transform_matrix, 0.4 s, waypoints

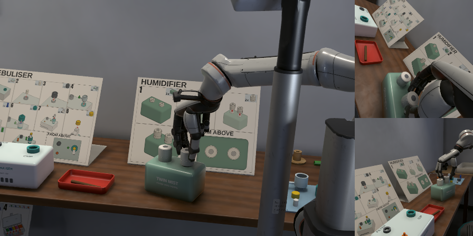R 395 314 139, 1 -1 -100, 93 38 0, 33, tips 21 36 176, 34 90 178, 9 92 178, -14 57 94, -30 55 84. Camera -992 379 688, 95 -2 -31, -1 -100 5
matrix: -0.377 0.926 0.006 0.395 0.926 0.377 -0.005 0.314 -0.007 0.004 -1.000 0.139; gripper: 0.033; thumb: 0.021 0.036 0.176; index: 0.034 0.090 0.178; middle: 0.009 0.092 0.178; ring: -0.014 0.057 0.094; little: -0.030 0.055 0.084

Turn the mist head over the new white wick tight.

matrix: -0.022 1.000 0.004 0.395 1.000 0.022 -0.005 0.313 -0.005 0.004 -1.000 0.138; gripper: 0.015; thumb: 0.025 0.074 0.164; index: 0.031 0.070 0.171; middle: 0.008 0.073 0.170; ring: -0.014 0.057 0.087; little: -0.029 0.057 0.078
